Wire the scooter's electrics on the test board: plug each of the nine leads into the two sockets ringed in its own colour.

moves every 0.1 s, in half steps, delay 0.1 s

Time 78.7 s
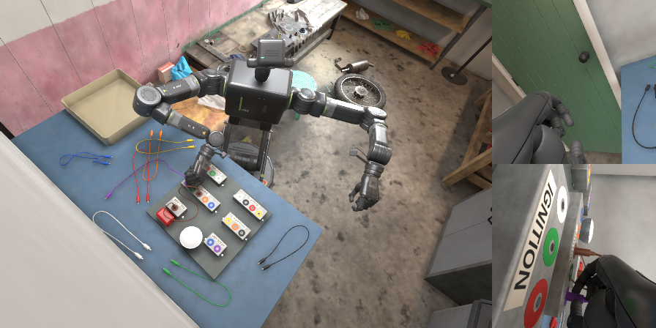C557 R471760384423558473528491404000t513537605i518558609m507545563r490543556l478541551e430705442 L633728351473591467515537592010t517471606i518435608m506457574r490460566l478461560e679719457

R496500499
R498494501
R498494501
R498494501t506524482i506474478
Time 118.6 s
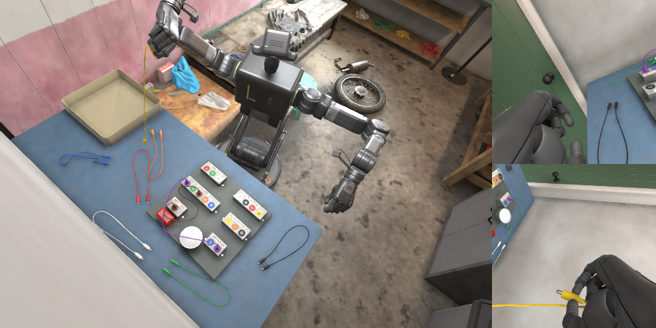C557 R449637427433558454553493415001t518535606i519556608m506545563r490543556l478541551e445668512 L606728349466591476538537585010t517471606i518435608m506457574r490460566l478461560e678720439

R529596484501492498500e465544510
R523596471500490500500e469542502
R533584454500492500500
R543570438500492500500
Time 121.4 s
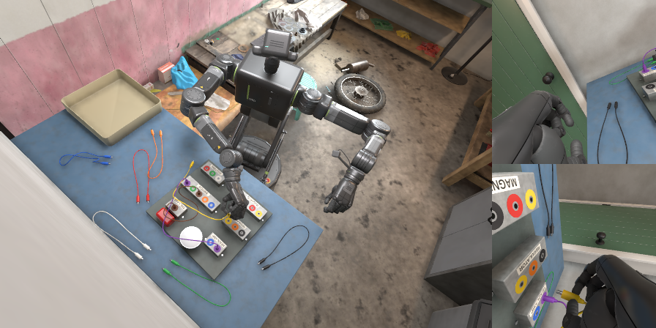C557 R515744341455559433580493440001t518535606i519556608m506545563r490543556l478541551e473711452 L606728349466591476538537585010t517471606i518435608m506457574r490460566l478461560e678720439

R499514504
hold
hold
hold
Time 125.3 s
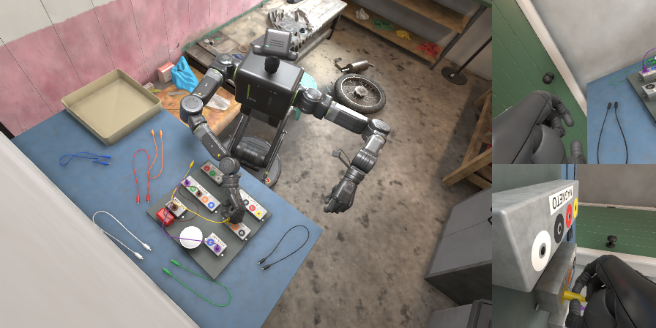C557 R516759343455558432580492441000t515537606i518557609m506545563r490542556l478541551e472722452 L606728349466591476538537585010t517471606i518435608m506457574r490460566l478461560e678720439

hold
R499516502
R499508502
R499502502e502490499
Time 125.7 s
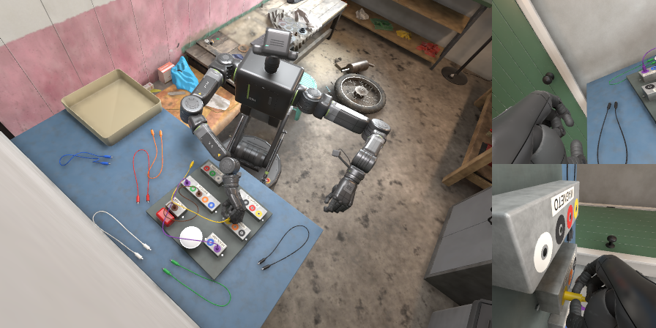C557 R516760343456558432580492441000t514537605i518558609m506545563r490542556l478541551e472722452 L606728349466591476538537585010t517471606i518435608m506457574r490460566l478461560e678720439

R499496502
R499494502
hold
Rt506524482i506475480r499501499
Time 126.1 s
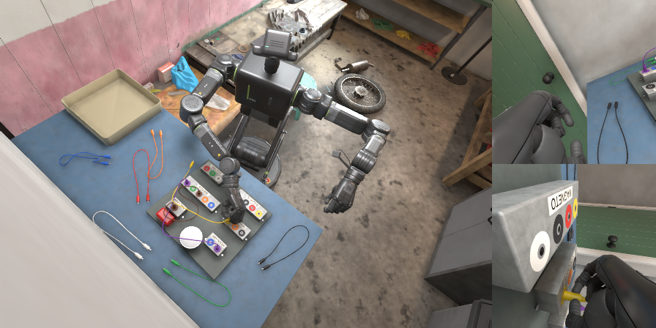C557 R516759343455559433580493441000t515537606i519557609m506545563r490542556l478541551e472720452 L606728349466591476538537585010t517471606i518435608m506457574r490460566l478461560e678720439

Rt505520486i505478484m500501498l500501499
Rt503514491i503484490r500501499
Rt501505497i501494497m500500499r501500500
Rt499500500i500501500m500499501r501499501l500499501
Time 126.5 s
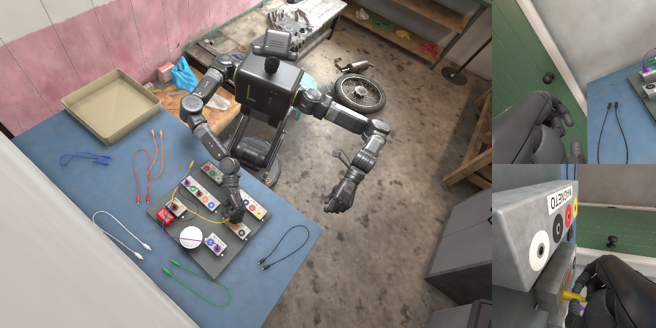C557 R516759343455559433580493441000t516536606i518557609m506545562r490543555l478542550e472720452 L606728349466591476538537585010t517471606i518435608m506457574r490460566l478461560e678720439

Rt500499500m500499502r500499501
Rt500498500i500502500
R499498502t500498500i500502500
Rt500494500i499506499m500500502r500500501l501500501
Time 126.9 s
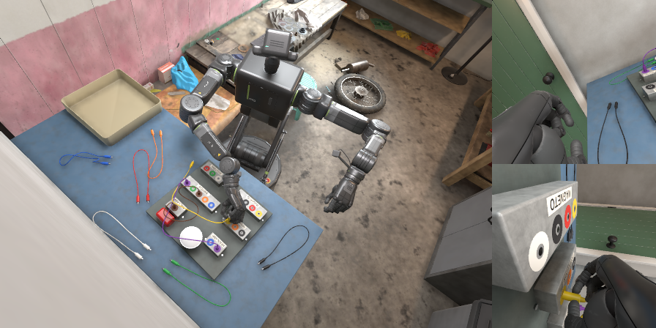C557 R516759343455559433580493441003t516534606i518559609m506544563r490542556l477541551e472720452 L606728349466591476538537585010t517471606i518435608m506457574r490460566l478461560e678720439

Rt501493502i499508499m500499506r500499502l501500503
Rt501496500i499505499m500500506r500498506l501499503
Rm500500506r500499504l501498506
Ri500499500m500500505l500499503
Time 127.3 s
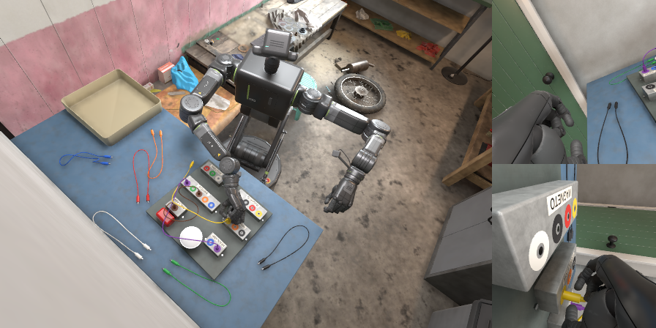C557 R516759343455559433580493441012t516528607i517566608m506544569r490541560l478541554e472720452 L606728349466591476538537585010t517471606i518435608m506457574r490460566l478461560e678720439

Rt501500500m500499504r500500502l500500503
R501494504m500500503l500500502
R506482513502498499500r500500502
R513460523507498496500r500500502
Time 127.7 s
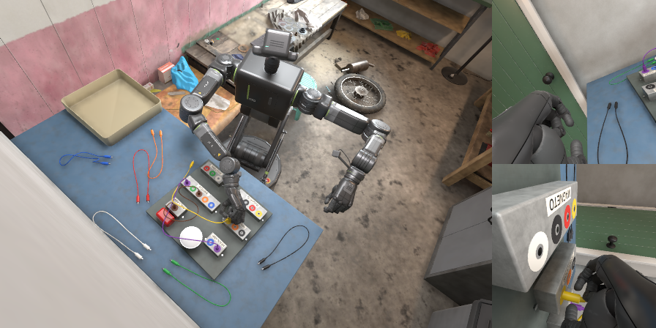C557 R516759343456559433580493441011t517529607i517565608m506543573r490541563l478540558e472720452 L606728349466591476538537585010t517471606i518435608m506457574r490460566l478461560e678720439

R512428528516496491500r500500502l501500501
R510402528527492486500r500500502
R496402538533492485500r500500502
R484414554534490482500l500500501
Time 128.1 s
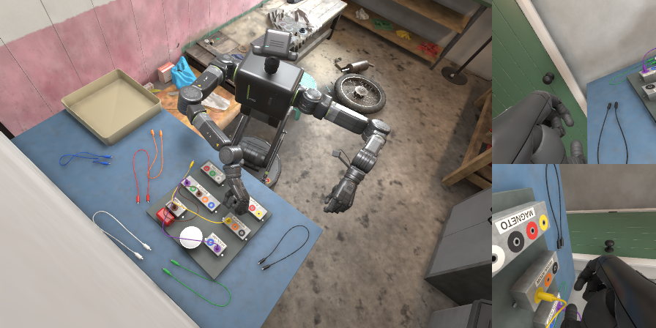C557 R519743349463571440582496443011t517529607i517565608m507544574r490541565l479539559e471709453 L606728349466591476538537585010t517471606i518435608m506457574r490460566l478461560e678720439

R470444577534490482500
R462468594533490485500
R457480605533490485500e436490547
R457482607531492485500
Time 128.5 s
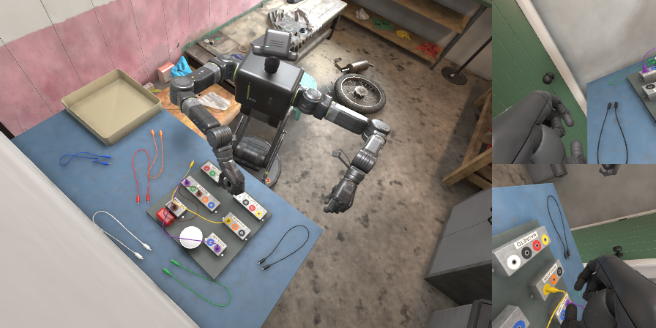C557 R513734366475587457586500449011t517529607i517565608m507544574r490541566l479539560e462703460 L606728349466591476538537585010t517471606i518435608m506457574r490460566l478461560e678720439

R459484605531492485500
R459486605533492485500
R457486605533492485500
R457486605533492485500e456502550
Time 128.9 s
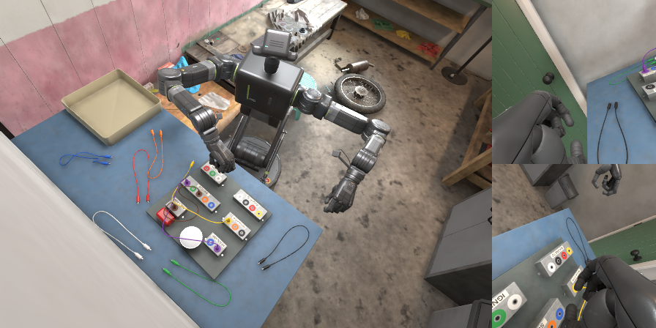C557 R506731385485595473589501454011t517529607i517565608m507544574r490541566l479539560e449702470 L606728349466591476538537585010t517471606i518435608m506457574r490460566l478461560e678720439

R456488604533492485500
R456486604534492486500
R459488605534492486500
R458488603533492485500
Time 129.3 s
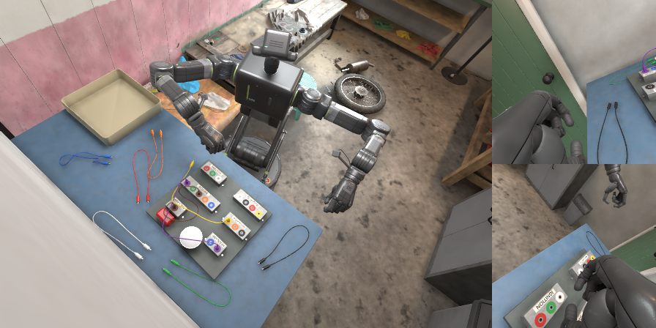C557 R496727410498600498592501461011t517529607i517565608m507544574r490541566l479539560e440704481 L606728349466591476538537585010t517471606i518435608m506457574r490460566l478461560e678720439

R463490589530494488500
R469492575525496491500e481506534
R480494553517498493500e485504529
R487496535511498495500e491504519
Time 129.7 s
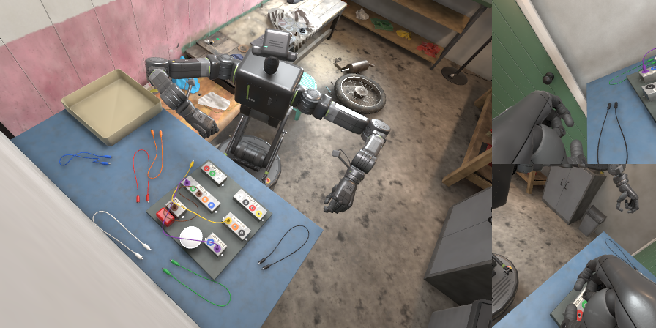C557 R489725428506599516594500465011t517529607i517565608m507544574r490541566l479539560e434706490 L606728349466591476538537585010t517471606i518435608m506457574r490460566l478461560e678720439

R493498519
hold
hold
R499500502
hold
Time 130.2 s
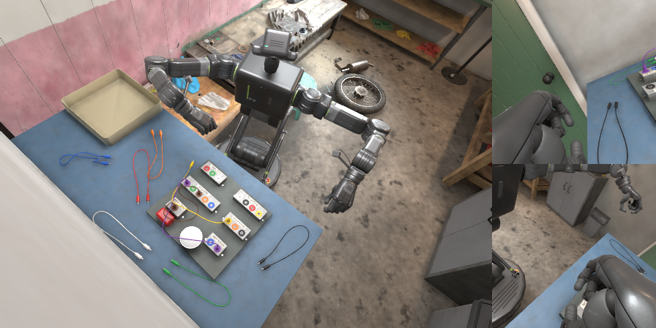C557 R488725432507598520594500466011t517529607i517565608m507544574r490541566l479539560e432707493 L606728349466591476538537585010t517471606i518435608m506457574r490460566l478461560e678720439

hold
R499500502
hold
R499500502
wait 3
B504499500
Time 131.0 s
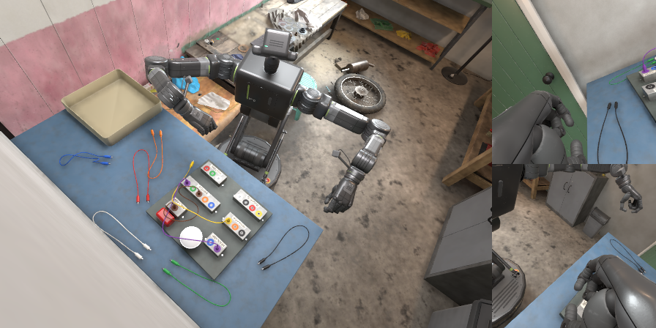C557 R488725432507598520594500466011t517529607i517565608m507544574r490541566l479539560e432707493 L606728349466591476538537585010t517471606i518435608m506457574r490460566l478461560e678720439

B515496500
B530492500
R492504494 B540489501
B542489501
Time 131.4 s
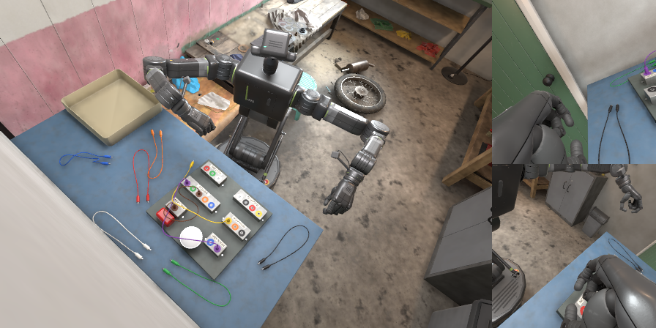C557 R485724428507598519594500466011t517529607i517565608m507544574r490541566l479539560e428707488 L603727345465590475538538584010t517471606i518435608m506457574r490460566l478461560e674720434

B536490500
B524494500
hold
R496492538496500501500
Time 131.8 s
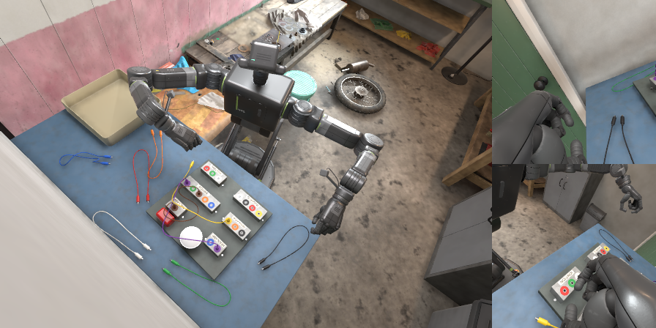C557 R474726411507597521594500466011t517529607i517565608m507544574r490541566l479539560e417707479 L592731329466591477538536585010t517471606i518435608m506457574r490460566l478461560e664720424

R494494531
hold
hold
hold
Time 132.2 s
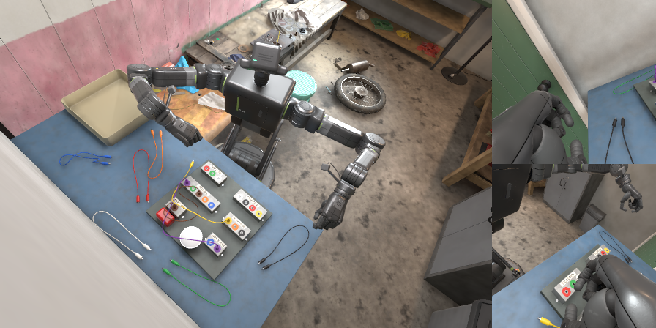C557 R474724416507598519594500466011t517529607i517565608m507544574r490541566l479539560e416707482 L592727333466591475538538584010t517471606i518435608m506457574r490460566l478461560e665720424

hold
hold
hold
hold
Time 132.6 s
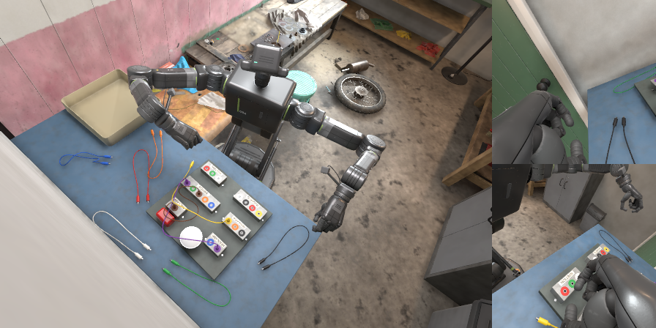C557 R474725414507598520594500466011t517529607i517565608m507544574r490541566l479539560e416708481 L592728331466591476538537585010t517471606i518435608m506457574r490460566l478461560e665720423

R496522507 L498500507 B500500500
R491546507 L497500505500500500500
R483578505
R478598504
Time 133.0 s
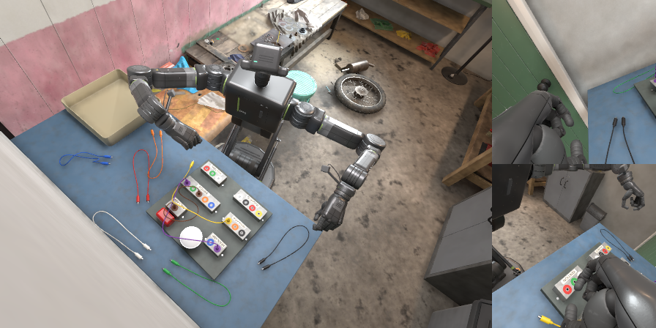C557 R473729415507598520594500466011t517529607i517565608m507544574r490541566l479539560e415710482 L592728332466591475538537585010t517471606i518435608m506457574r490460566l478461560e665720424

R483610507e503540481
R490610507e506536476
R495598505
R499580504 L497500505
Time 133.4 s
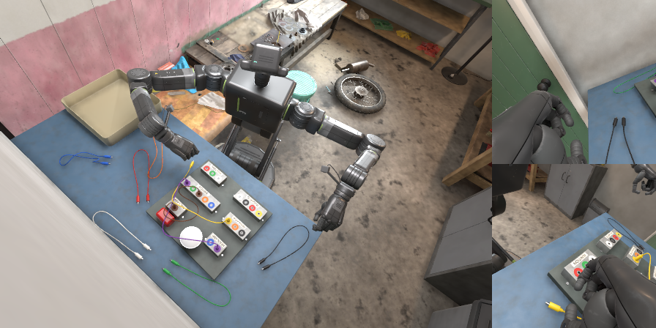C557 R470748415507598520594500466011t517529607i517565608m507544574r490541566l479539560e413719487 L592728331466591475538537585010t517471606i518435608m506457574r490460566l478461560e665720424

R499554502
R497538503 L497500505
R497518503
R499506504
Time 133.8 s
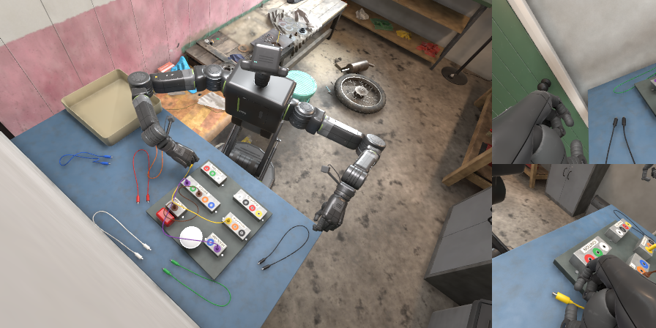C557 R470763415507598520594500466011t517529607i517565608m507544574r490541566l479539560e413724487 L592728331466591475538537585010t517471606i518435608m506457574r490460566l478461560e665720424

R499502504
hold
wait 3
R499504502
hold
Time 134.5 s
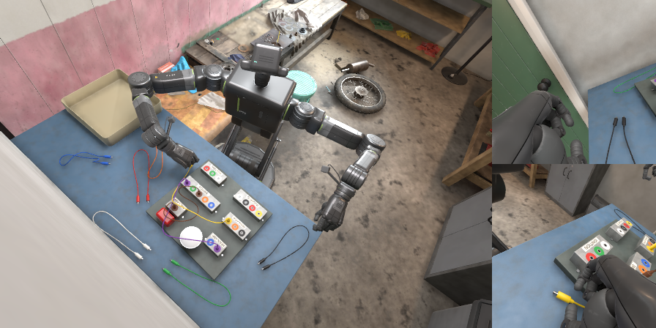C557 R470764415507598520594500466011t517529607i517565608m507544574r490541566l479539560e413724488 L593728331466591475538537585010t517471606i518435608m506457574r490460566l478461560e665720424

hold
hold
R509516502499498498500
R518532497499496498500
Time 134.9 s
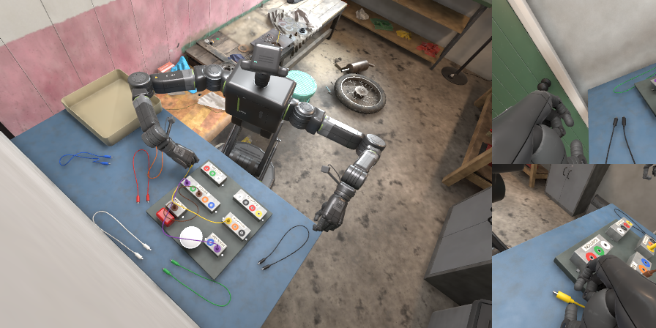C557 R470764415507598520594500466011t517529607i517565608m507544574r490541566l479539560e413725487 L593728331466591475538537585010t517471606i518435608m506457574r490460566l478461560e665720424

R514540498
R504538501e515510456
R499534504
R497524505
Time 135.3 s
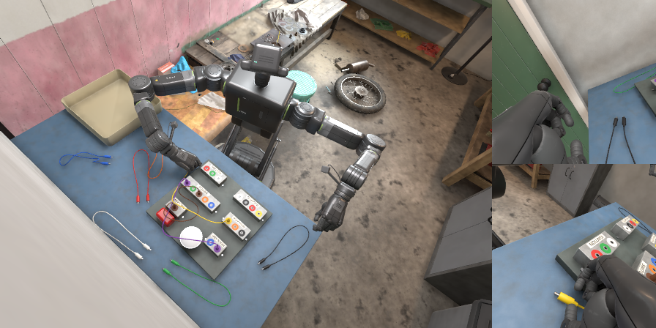C557 R473772414507598520595500468011t517529607i517565608m507544574r490541566l479539560e413727485 L593728331466591475538537585010t517471606i518435608m506457574r490460566l478461560e665720424

R493516504
R491512505
R489510505
R489510505
